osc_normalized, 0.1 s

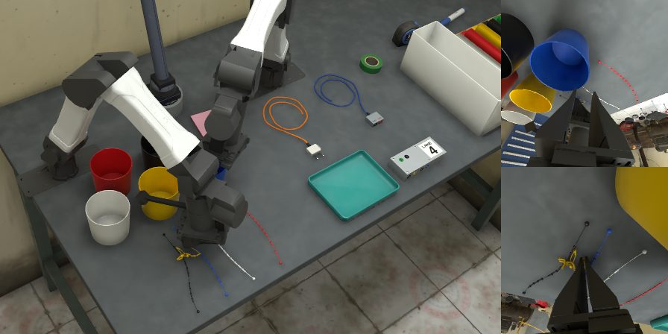R 384 -172 13, 11 8 -99, -67 74 -1, 5. L 306 -31 114, 12 -24 -96, 85 52 -2, 26. Camera 1000 -600 1188, -47 44 -77, 58 81 10

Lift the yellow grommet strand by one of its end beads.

[0.000, 0.000, 0.000, 0.000, 0.000, 0.000, 0.95, 0.000, 0.000, 0.000, 0.000, 0.000, 0.000, 0.30]
